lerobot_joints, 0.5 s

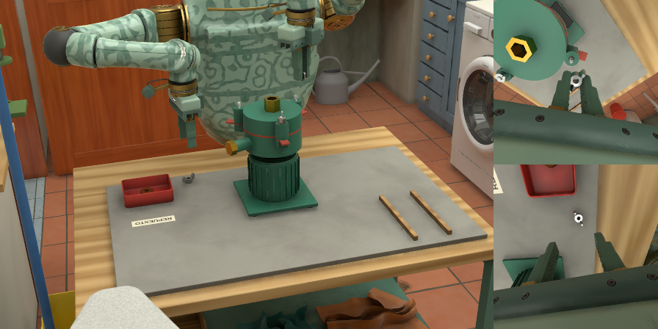R joints 109 63 -101 136 -121 102 122, 360 -240 139, -1 0 -100, -99 -16 1, 54. L joints 142 12 -113 92 160 -95 129, 453 27 306, -1 1 -100, -54 84 1, 16. Torso joints 274. Base. Camera 1910 -436 836, -87 19 -45, 24 97 -4
{"right_j1.pos": 109.1, "right_j2.pos": 62.8, "right_j3.pos": -101.0, "right_j4.pos": 136.4, "right_j5.pos": -120.8, "right_j6.pos": 102.5, "right_j7.pos": 122.1, "right_grip.pos": 49, "left_j1.pos": 141.7, "left_j2.pos": 12.4, "left_j3.pos": -112.9, "left_j4.pos": 92.4, "left_j5.pos": 159.6, "left_j6.pos": -95.5, "left_j7.pos": 129.2, "left_grip.pos": 14, "t1.pos": 273.9, "forward.pos": 0.0, "left.pos": 0.0, "turn_left.pos": 0.0}

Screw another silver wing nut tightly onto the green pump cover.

{"right_j1.pos": 99.5, "right_j2.pos": 63.6, "right_j3.pos": -105.8, "right_j4.pos": 136.2, "right_j5.pos": -130.1, "right_j6.pos": 94.3, "right_j7.pos": 128.7, "right_grip.pos": 49, "left_j1.pos": 141.2, "left_j2.pos": 10.8, "left_j3.pos": -112.4, "left_j4.pos": 91.9, "left_j5.pos": 159.1, "left_j6.pos": -94.2, "left_j7.pos": 130.7, "left_grip.pos": 0, "t1.pos": 273.2, "forward.pos": 0.0, "left.pos": 0.1, "turn_left.pos": 0.0}
